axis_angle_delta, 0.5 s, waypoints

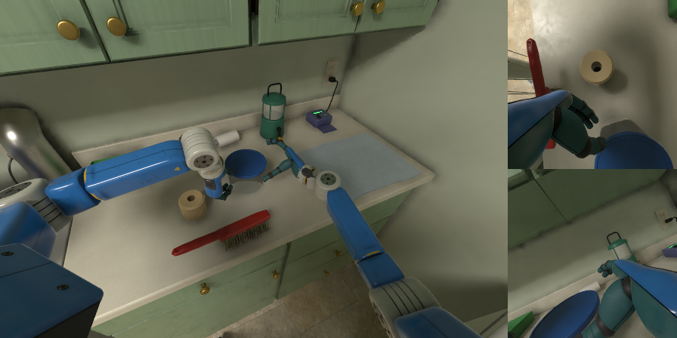R 682 78 114, 0 97 -26, 96 7 26, 96, tips 15 -31 113, 21 124 112, 4 125 113. L 569 176 109, 79 -24 -56, 55 -13 82, 28, tips 15 -25 124, 21 -68 125, 4 -68 125. Base. Camera 136 16 589, 71 13 -69, 18 -98 0

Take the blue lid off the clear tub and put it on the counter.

right position: -0.3 1.4 -3.6; rotation: -0.72 0.09 -0.69 0.2; thumb: 0.0 0.0 0.0; index: 0.0 0.0 0.0; middle: 0.0 0.0 0.0
left position: 1.4 -0.7 -0.9; rotation: 0.99 0.12 -0.10 1.7; gripper: 2.8; thumb: 0.0 0.1 0.0; middle: 0.0 0.0 0.0
base: 0.0 0.0 0.0
